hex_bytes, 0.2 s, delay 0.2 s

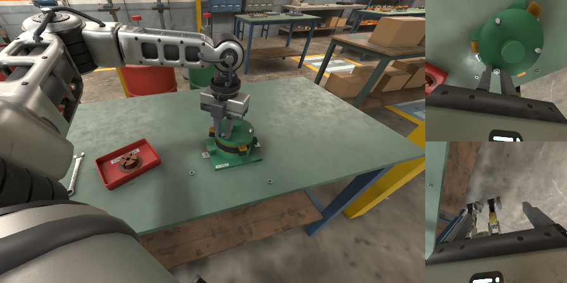R 347 204 47, 0 100 0, 83 0 -56, 110. L 29 310 370, 0 100 0, 89 0 -45, 20. Base. Head 34 43. Camera 1271, 0 68 73, 100 0 0

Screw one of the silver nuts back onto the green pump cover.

8008008008008008000007FA8028077FE805276D0D800800800800800
